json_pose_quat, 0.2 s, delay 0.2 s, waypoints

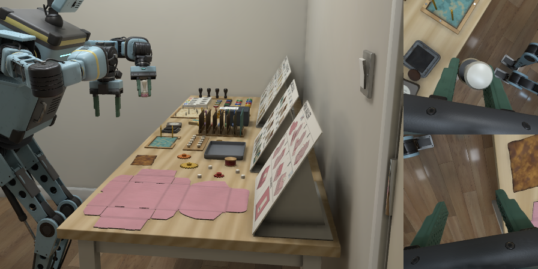R 381 -202 168, 0 0 -100, 100 0 0, 66. L 419 198 177, 15 -44 -88, -94 -33 0, 32. Base. Camera 961 -1925 533, -13 96 -24, 99 13 0
{"right": {"position": [0.381, -0.202, 0.168], "rotation": [0.002, 0.708, 0.706, 0.000], "gripper": 0.066}, "left": {"position": [0.419, 0.198, 0.177], "rotation": [0.141, 0.793, -0.560, 0.197], "gripper": 0.032}, "base": [0.000, 0.000, 0.000]}

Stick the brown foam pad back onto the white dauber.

{"right": {"position": [0.381, -0.201, 0.168], "rotation": [0.003, 0.709, 0.705, -0.001]}, "left": {"position": [0.420, 0.200, 0.177], "rotation": [0.141, 0.789, -0.565, 0.197], "gripper": 0.026}, "base": [-0.005, 0.063, 0.001]}
